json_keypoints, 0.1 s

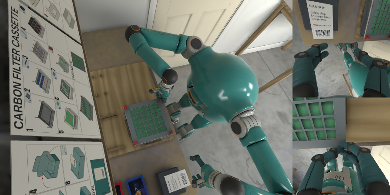R 323 -89 98, 0 1 -100, -14 -99 -1, 0, tips 0 -4 144, 12 3 144, -12 2 145. L 370 306 187, 0 -33 -94, -14 -93 33, 67, tips 0 43 145, 12 -41 147, -12 -41 146. Base. Camera 666 201 1004, -27 -32 -91, -90 42 11
{"right": {"points": [323.3, -90.0, 218.2, 324.3, -79.3, 98.3, 321.5, -99.1, 98.1], "thumb": [0.0, -4.4, 143.6], "index": [11.5, 3.2, 144.3], "middle": [-11.5, 2.3, 145.0]}, "left": {"points": [369.6, 345.5, 299.8, 363.7, 265.1, 200.8, 375.7, 346.3, 172.3], "thumb": [0.0, 42.8, 145.4], "index": [11.5, -41.3, 146.6], "middle": [-11.5, -41.2, 146.4]}, "base": [0.0, 0.0, 0.000]}

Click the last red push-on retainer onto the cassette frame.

{"right": {"points": [322.9, -90.0, 207.2, 323.8, -79.2, 87.3, 321.0, -99.0, 87.2], "thumb": [0.0, -4.2, 143.5], "index": [11.5, 5.2, 145.9], "middle": [-11.5, 3.1, 145.6]}, "left": {"points": [370.4, 345.5, 299.2, 364.5, 265.2, 200.2, 376.4, 346.1, 171.8], "thumb": [0.0, 42.5, 145.8], "index": [11.5, -40.8, 146.8], "middle": [-11.5, -40.8, 146.7]}, "base": [0.1, 0.0, 0.000]}
